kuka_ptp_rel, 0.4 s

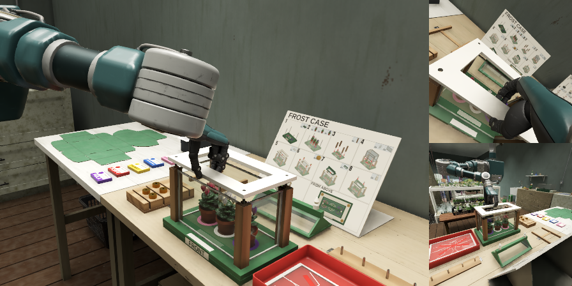R joints 71 72 -93 132 -146 64 -107, 455 -207 219, 3 -2 -100, 100 2 3, 34, tips 16 22 124, 24 71 125, 6 71 126, -10 43 56, -22 42 51. Torso joints 861. Base. Camera -78 -881 565, 60 74 -30, 78 -63 1

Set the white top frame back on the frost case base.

PTP_REL {A1 -1.23, A2 -0.18, A3 -0.51, A4 -0.50, A5 -1.74, A6 -0.80, A7 0.78}
GRIP(19.4)
SET_thumb({thumb_x -1.7, thumb_y -0.7, thumb_z 0.9})
